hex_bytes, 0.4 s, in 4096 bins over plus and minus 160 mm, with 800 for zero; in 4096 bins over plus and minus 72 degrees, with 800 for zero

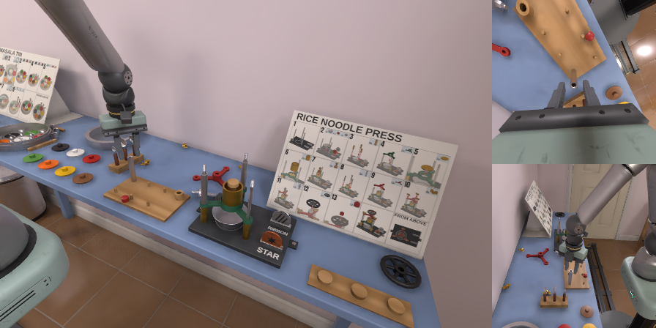R -316 380 644, 0 100 0, -81 0 -58, 34. Base. Camera 490, 5 51 86, 100 -9 0

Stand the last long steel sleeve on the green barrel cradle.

80380197D800800800B07800800800
